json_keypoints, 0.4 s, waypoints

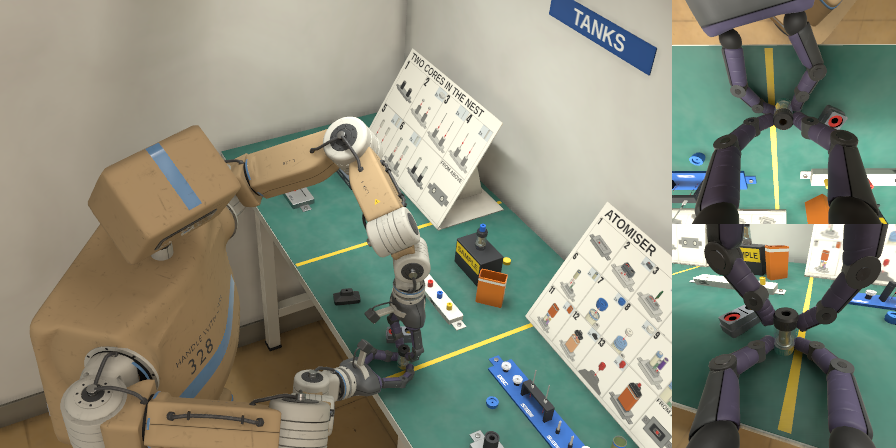R 434 151 10, 61 73 -31, 76 -64 0, 19, tips 0 -18 146, 0 18 146. L 437 155 48, 0 0 -100, -64 77 0, 17, tips 0 16 146, 0 -17 146. Base. Camera 540 -931 1227, -17 76 -62, 98 21 -1
{"right": {"points": [360.4, 63.8, 47.0, 418.9, 163.7, 9.8, 449.0, 138.3, 9.7], "thumb": [0.0, -18.1, 146.1], "index": [0.0, 17.9, 146.5]}, "left": {"points": [437.5, 154.8, 168.2, 425.6, 169.4, 48.3, 449.2, 140.8, 48.2], "thumb": [0.0, 16.4, 145.6], "index": [0.0, -17.2, 145.6]}, "base": [0.0, 0.0, 0.000]}

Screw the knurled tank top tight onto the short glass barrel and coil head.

{"right": {"points": [360.4, 63.8, 47.1, 424.0, 159.3, 9.8, 443.7, 142.7, 9.8], "thumb": [0.0, -12.7, 144.5], "index": [0.0, 11.6, 144.3]}, "left": {"points": [437.1, 154.8, 165.0, 440.5, 165.8, 45.0, 434.0, 144.2, 45.0], "thumb": [0.0, 2.2, 139.6], "index": [0.0, 3.1, 137.4]}, "base": [0.1, -0.2, -0.001]}
